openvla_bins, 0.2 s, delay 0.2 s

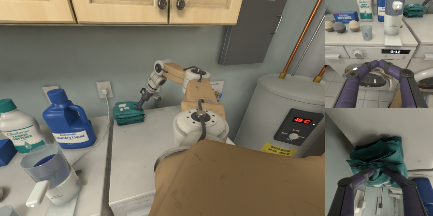R -150 -7 799, -55 63 55, -10 60 -79, 19, tips 0 -18 146, 0 17 146. L -314 394 197, -33 -10 94, 93 -19 30, 0, tips 0 7 145, 0 -7 146. Base. Head -75 32. Camera 500, 0 -85 -52

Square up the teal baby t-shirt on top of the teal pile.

128 129 126 124 125 127 59 128 125 128 128 129 128 128 128 128 128 128 128 0 128 128 128 128 128 128 128 128 128 128 128
